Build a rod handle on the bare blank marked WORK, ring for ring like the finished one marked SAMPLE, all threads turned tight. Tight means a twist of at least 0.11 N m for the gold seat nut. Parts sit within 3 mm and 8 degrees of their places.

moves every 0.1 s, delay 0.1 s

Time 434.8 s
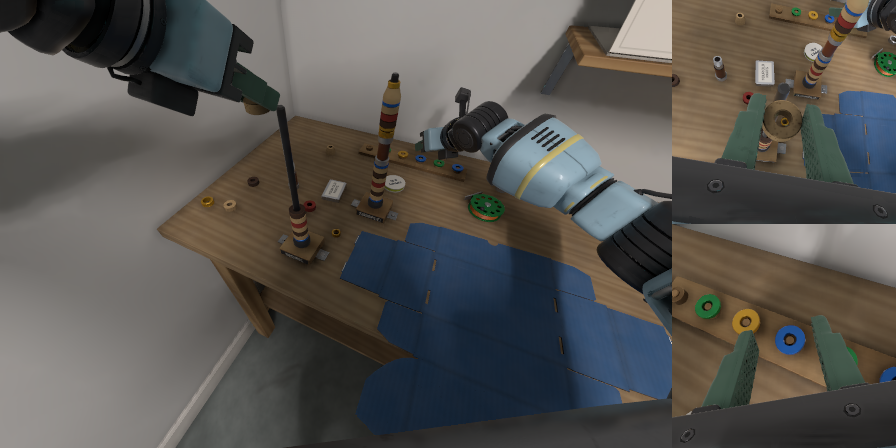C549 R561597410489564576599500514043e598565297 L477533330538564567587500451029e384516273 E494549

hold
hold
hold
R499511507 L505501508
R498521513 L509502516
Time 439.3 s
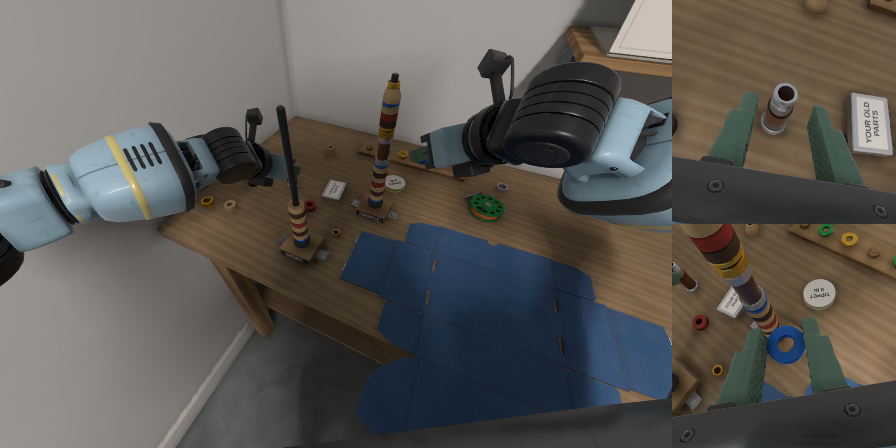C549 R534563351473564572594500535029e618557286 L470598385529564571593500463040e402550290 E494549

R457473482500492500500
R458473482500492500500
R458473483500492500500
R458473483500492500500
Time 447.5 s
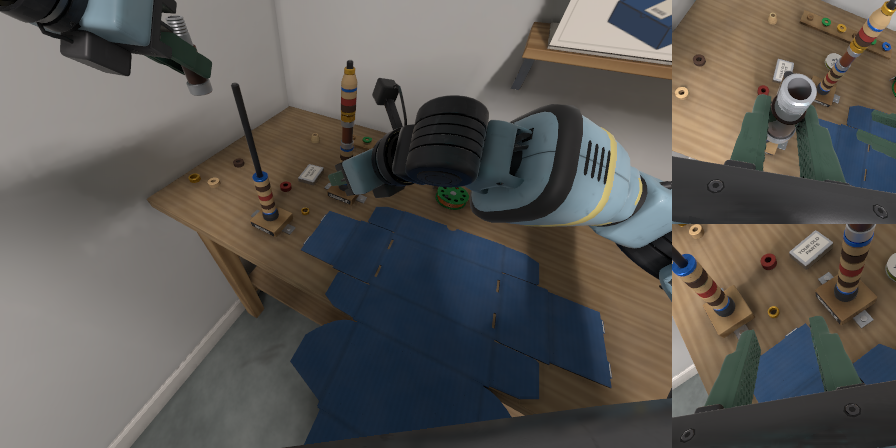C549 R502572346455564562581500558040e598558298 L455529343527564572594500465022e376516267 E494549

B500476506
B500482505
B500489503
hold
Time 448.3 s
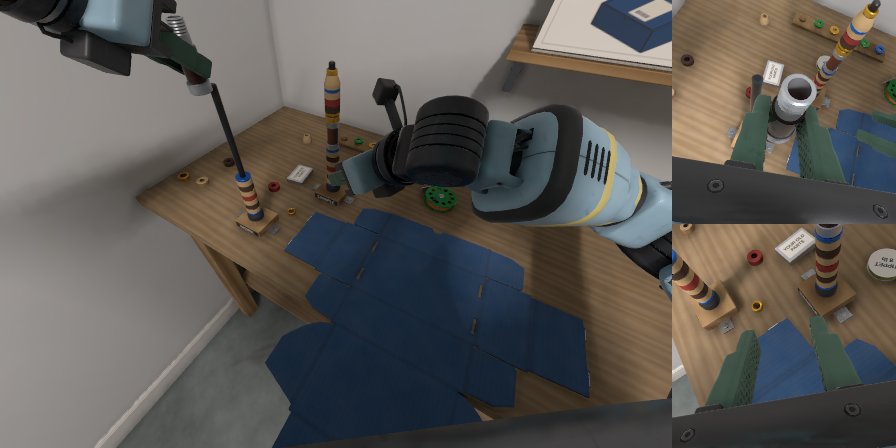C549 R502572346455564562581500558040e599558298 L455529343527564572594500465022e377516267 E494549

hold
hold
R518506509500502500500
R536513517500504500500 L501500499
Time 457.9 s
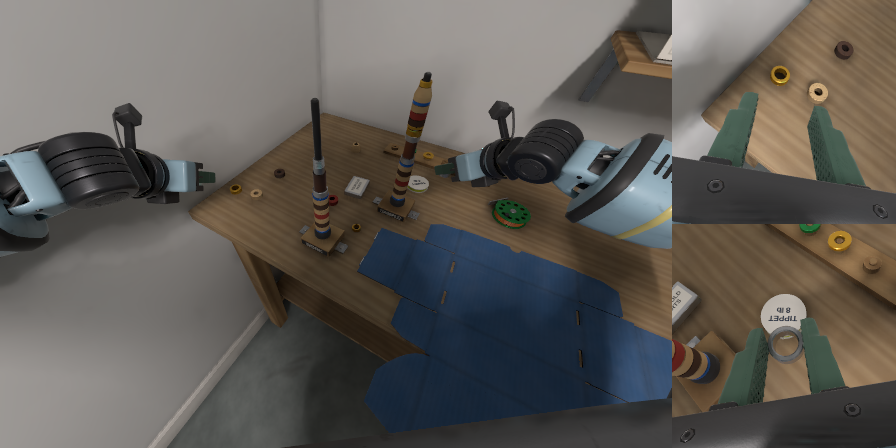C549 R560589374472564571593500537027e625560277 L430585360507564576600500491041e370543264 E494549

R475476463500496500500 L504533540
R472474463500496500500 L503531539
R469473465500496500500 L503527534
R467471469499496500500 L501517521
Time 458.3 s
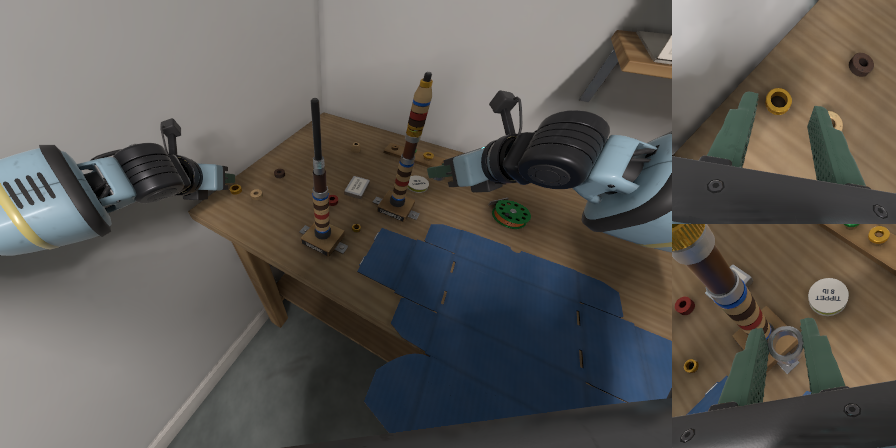C549 R548579359468564570591500542027e627557275 L432599377507564576600500491041e379550275 E494549

R465468473499496500500 L500506507500500500500
R464466477500496500500
R463466481
R462466485500498500500
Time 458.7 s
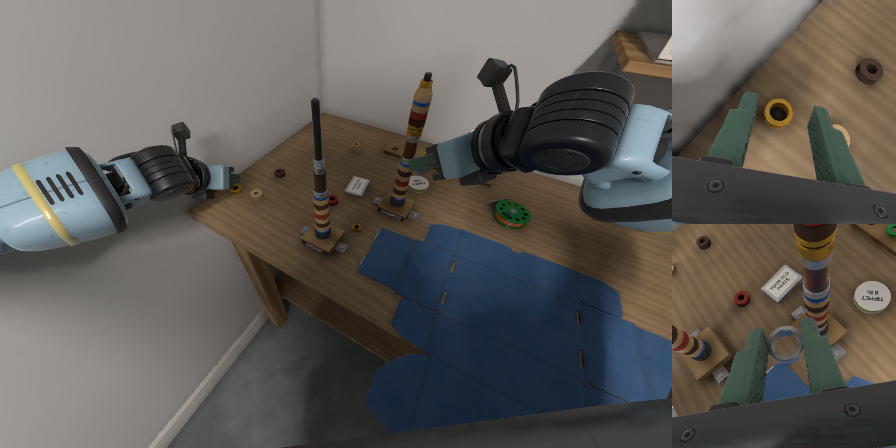C549 R533565348464564568588500547027e622554282 L432601380507564576600500491041e383552278 E494549

R461465487500498500500e468481529
R461464488500498500500e467477527
R461464488500498500500
R461465488500498501500
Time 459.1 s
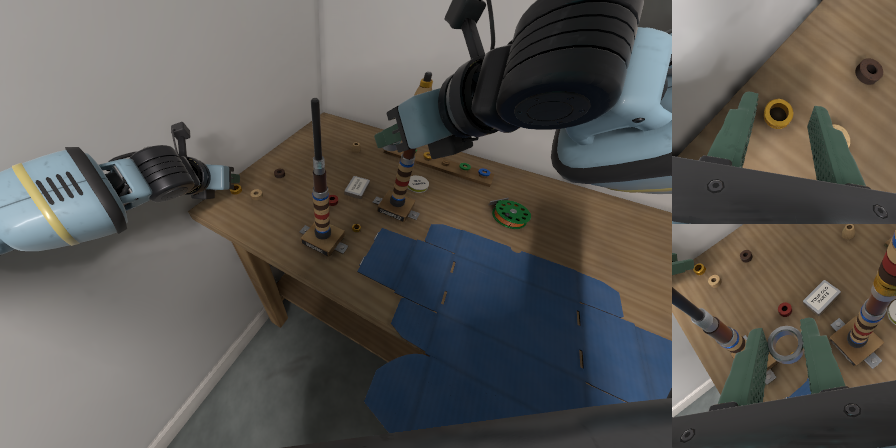C549 R516549342462564566587500550027e609546294 L432601380507564576600500491041e383552278 E494549

R461465488500498500500
R463466489500498500500
R467469490501498500500
R480482493
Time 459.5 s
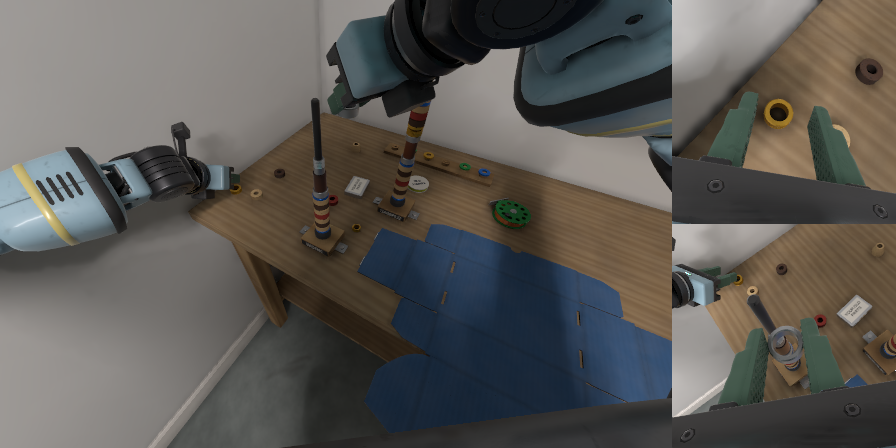C549 R499535336460565565585500553027e592535303 L432601380507564576600500491041e383552278 E494549

R493494498
hold
hold
hold
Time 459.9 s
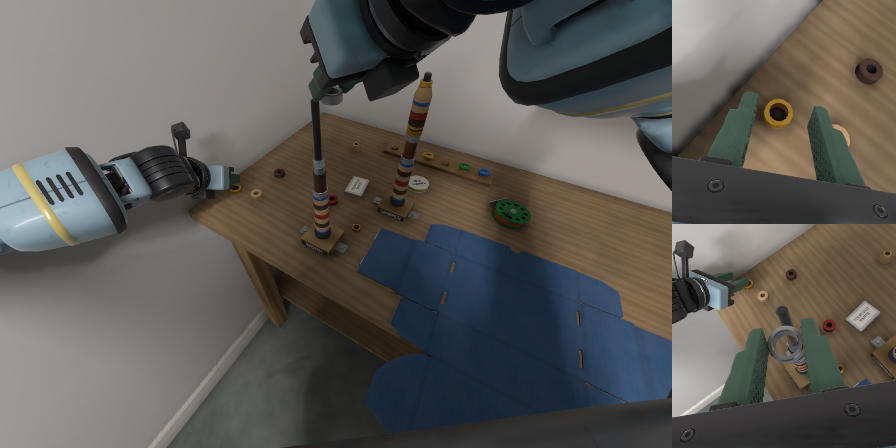C549 R496531335459564565585500553027e587532304 L432601380507564576600500491041e383552278 E494549

L500500500
R497501504
R492502512
R487503518
R486503519
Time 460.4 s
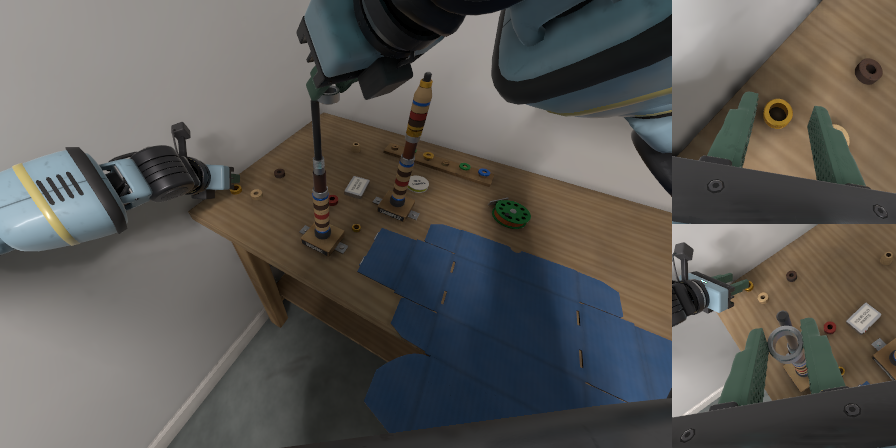C549 R494532338459564565585499553027e585532305 L432601380507564576600500491041e383552278 E494549

R490505514
R495508507
R499514501
R500521499
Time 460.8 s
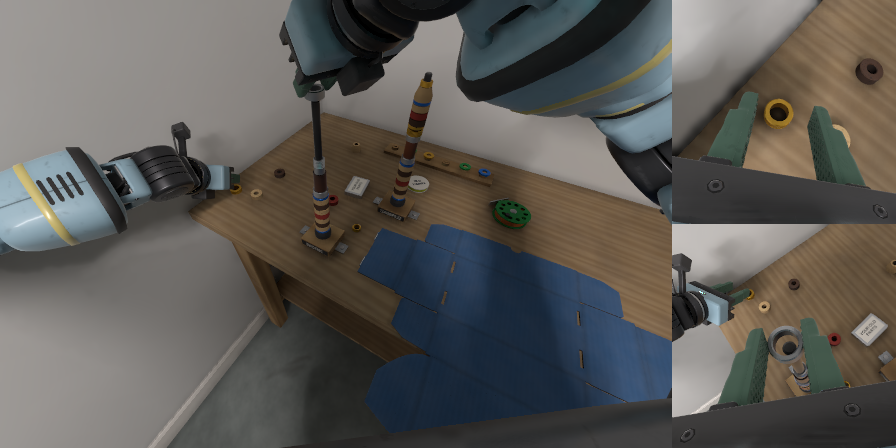C549 R490534344459564565585499553027e582533306 L432601380507564576600500491041e383552278 E494549

R501531500
R500541500
R500540499
R500531499
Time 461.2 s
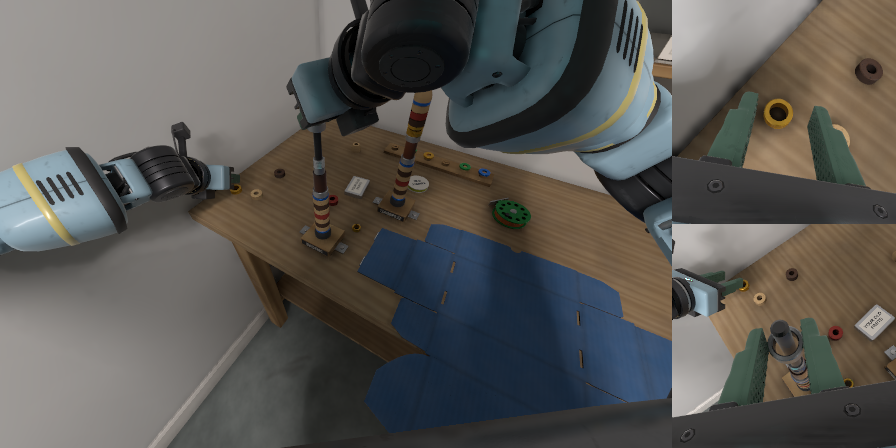C549 R490547344460564565585499553027e584541306 L432601380507564576600500491041e383552278 E494549

R500518500499500500500
R500508500
hold
hold
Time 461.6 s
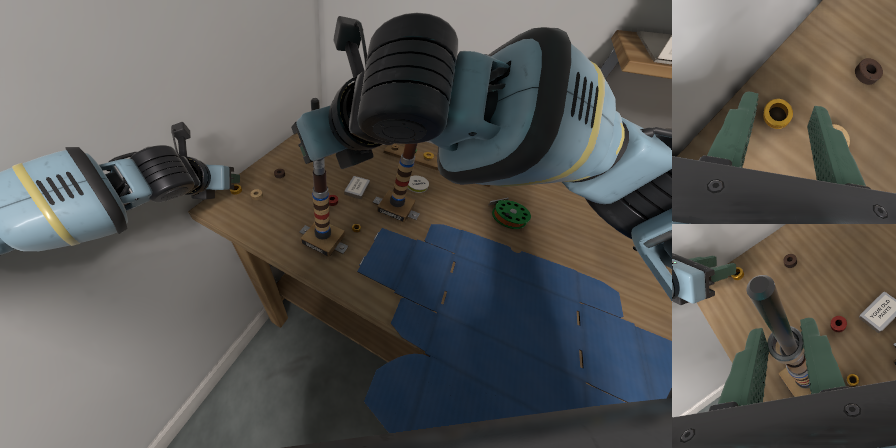C549 R490556344459565565585500553027e585547305 L432601380507564576600500491041e383552278 E494549

hold
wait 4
R501500500 L501507505
R501501501 L501514510
R501503501 L501520512
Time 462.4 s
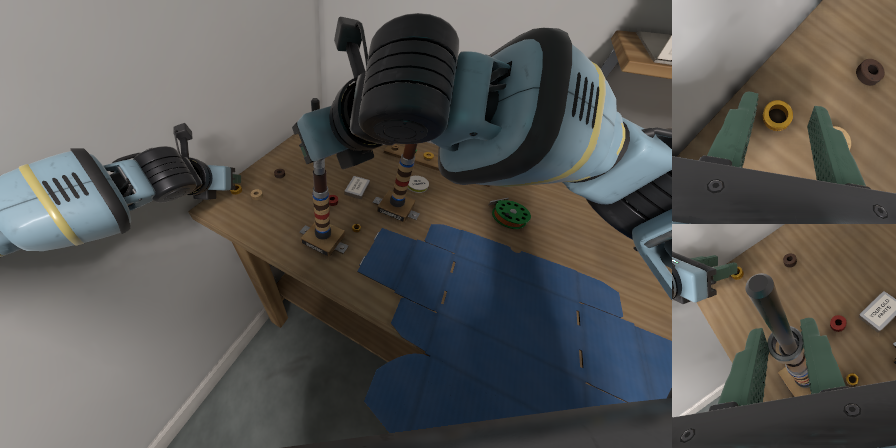C549 R490556344460565565585500553027e585547306 L432602381507564576600500491041e384553278 E494549

R501506500 L502522512
R500509499 L501520508
R500512500 L500515503
R500518500 L500508500
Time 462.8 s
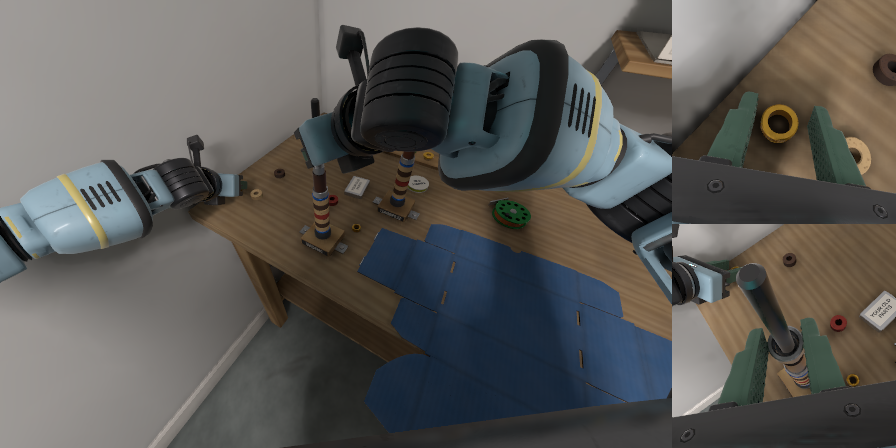C549 R490558344459564565585500553027e586548305 L433611386507565576600500491041e389557281 E494549

R500517500
R500512500
L500500500
hold
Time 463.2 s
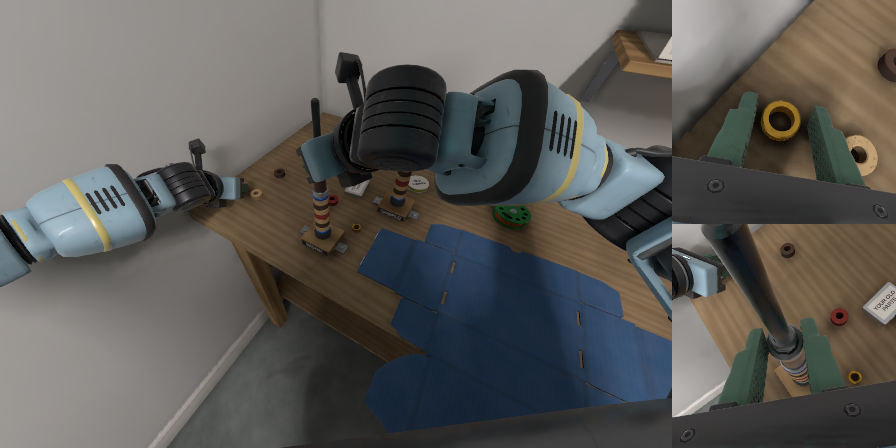C549 R490564344459565565585500553027e587551305 L433613386507564576600500491041e389558281 E494549

L500500500500500500484
L500500500
hold
hold
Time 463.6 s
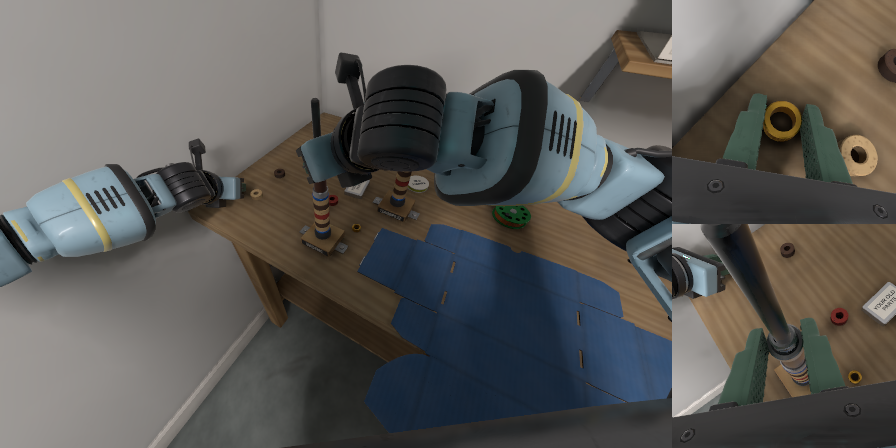C549 R490564344460565565585500553027e587551305 L433613386507564576600500491028e389558281 E494549

R500500500500500500514
hold
hold
hold
hold
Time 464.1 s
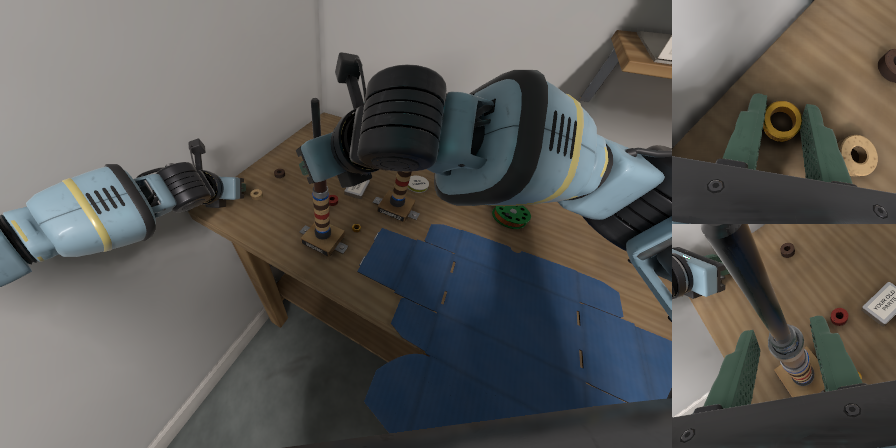C549 R490564344460565565585500553041e587551305 L433613386507564576600500491028e389558281 E494549

hold
R507497490 L500485500
R514496479501500501500 L502470498
R515497476505501503500 L512460490500502500500e492477498
R513503479509502505500 L521459482500503500500e492476498
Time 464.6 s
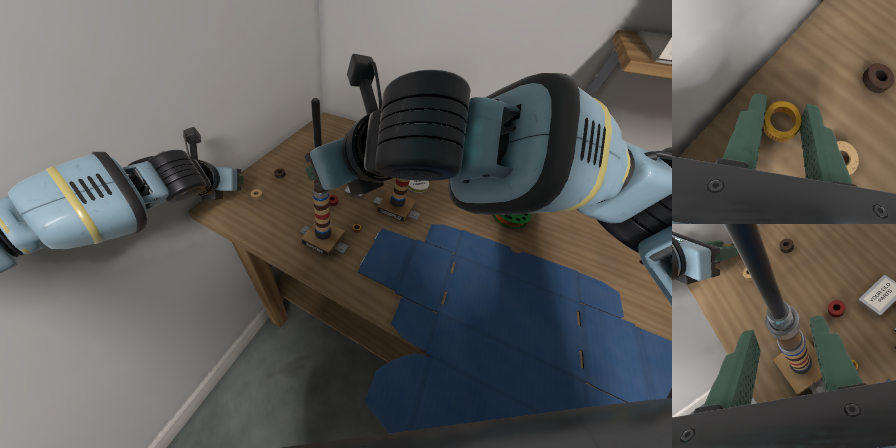C549 R494563338459563566585500553041e590551304 L434605385507564576600500491028e388555281 E494549

R507507486512502507500 L526459477500503500500
R502510494513503509503 L529462474499503500500
R499511499514503509500 L530462473500504500500
R498512500514503508500 L531463473500504500500
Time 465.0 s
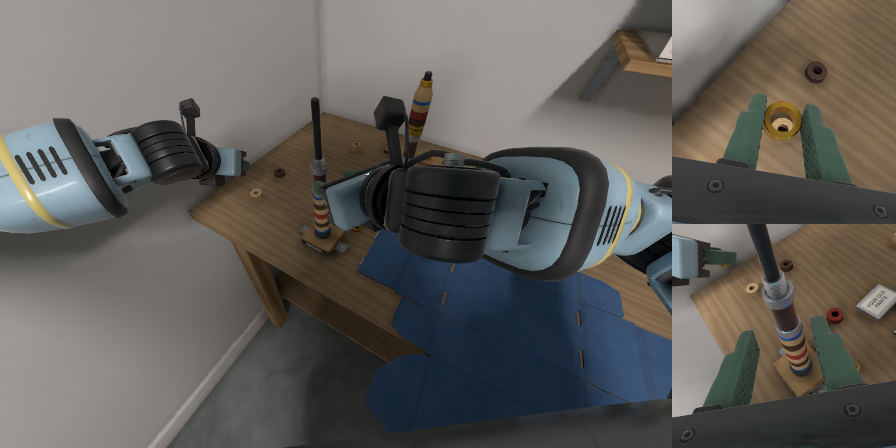C549 R497566333456545577587500549044e595558300 L445587374511564576599500486028e385546279 E494549

R497511500515503508500 L531463473499504500500
R497511500515503508500 L531463474499504500500
R498511501515503508500 L531462474500504500500
R498511501515503508500 L530462473500504500500
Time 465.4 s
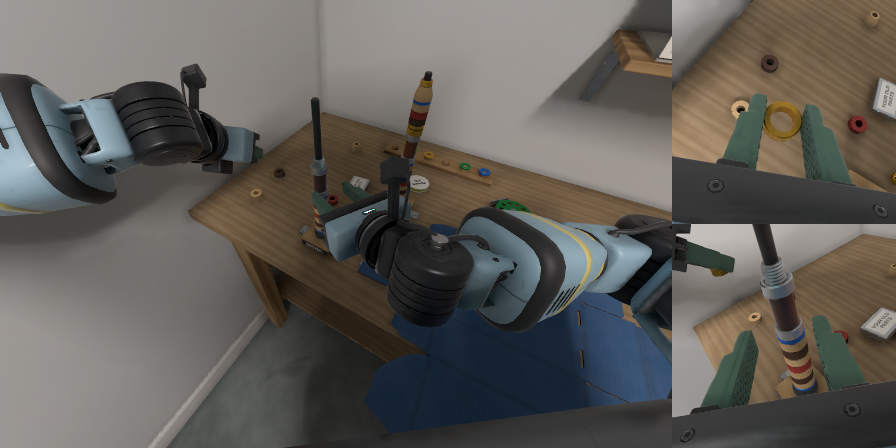C549 R496571334456522587589500545044e596569297 L458571362515564575598500480028e385538280 E494549

R498510500514503507503 L530463473500504500500
R498509500512502506500 L530463473500504500500e512475504
R499505500508501504500 L530462474500504500500
R500502500 L529462474500504500500
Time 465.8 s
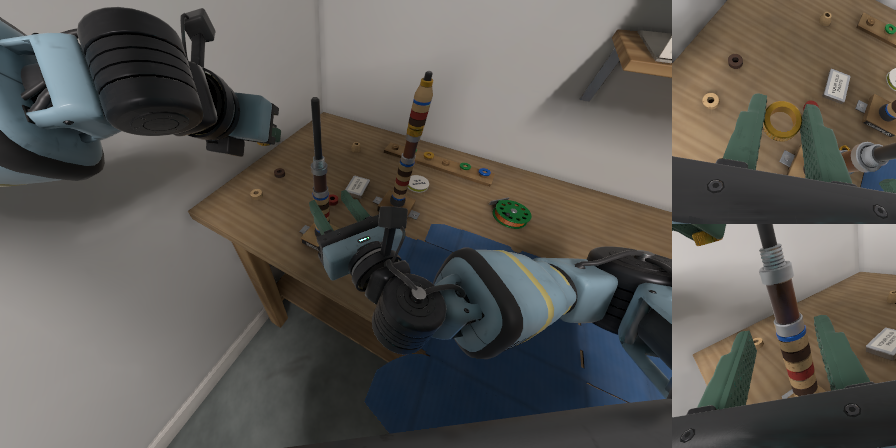C549 R495576334458501591591500542047e595580293 L471554350520564574597500474028e389528281 E494549

L529462474500505500500
L529463474499505500500
L526467476499504500500
L521473481500503500500
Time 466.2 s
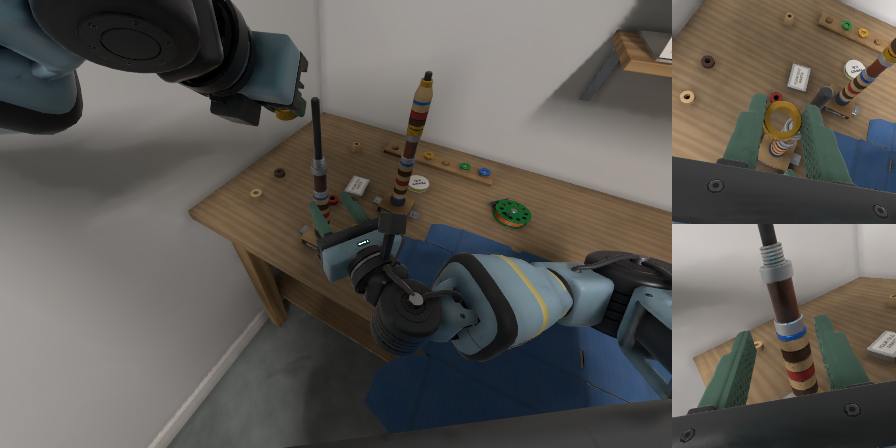C549 R495576334458500591591500542047e595581292 L484538339525565572595500467028e396518282 E494549

L512484489
hold
hold
hold
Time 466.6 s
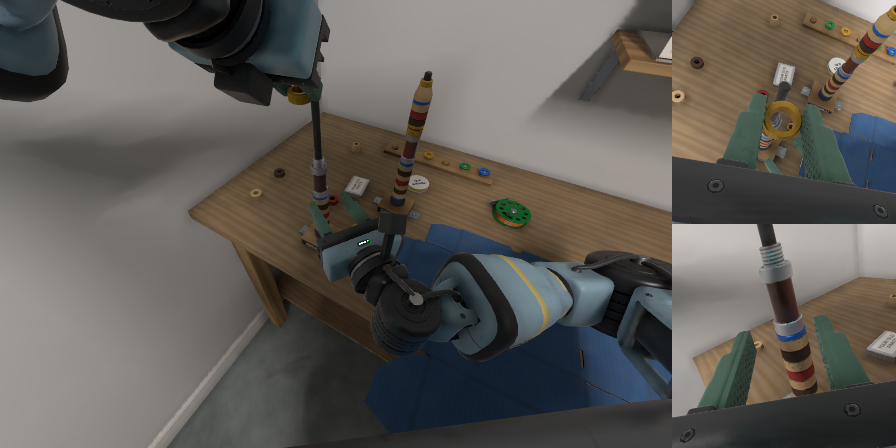C549 R495576334458500591591500542047e595581292 L488532335526564572594500465028e400513283 E494549

R497500508 L504501510
R494501515 L507502519
R492501520 L508503523e510501506
R492501520 L508504521
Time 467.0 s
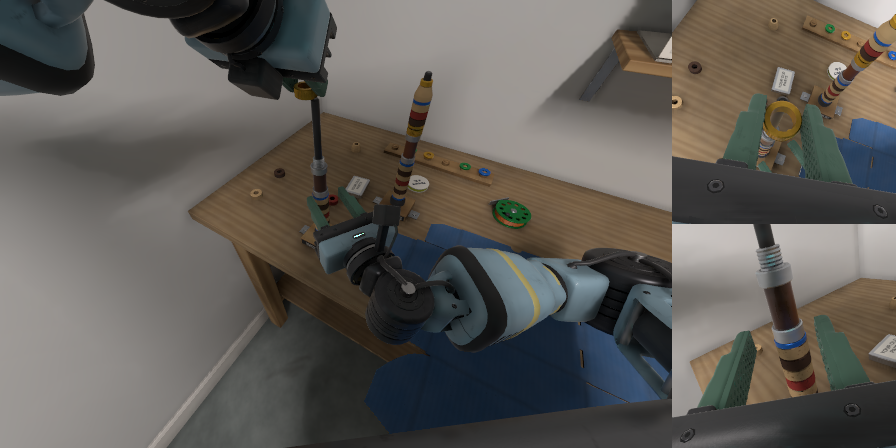C549 R493576338458500591591500542047e594581293 L490533340526565572594500465028e402514284 E494549

R492501519 L505507512
R493502517 L502512504
R495500510 L500518500
L499526499
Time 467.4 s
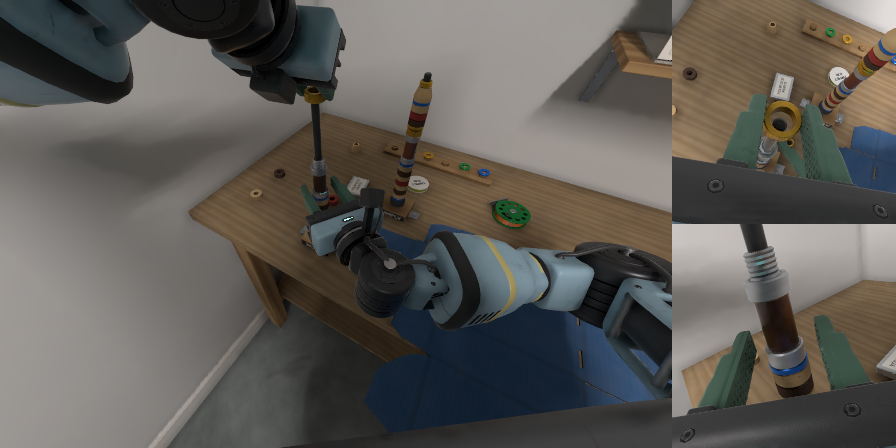C549 R490577346458500591591500542047e590580295 L492537345526564572594500466028e404516286 E494549

L500537499
R501500500500500500466 L500543500
L500537500
L500525500
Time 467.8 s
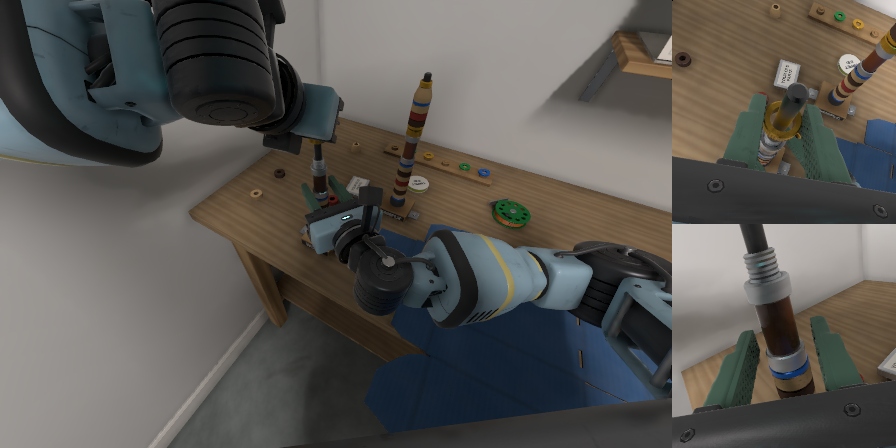C549 R490577346458500591591500542035e590580295 L492554345526565572594500466028e403523288 E494549

L500513499
hold
hold
hold
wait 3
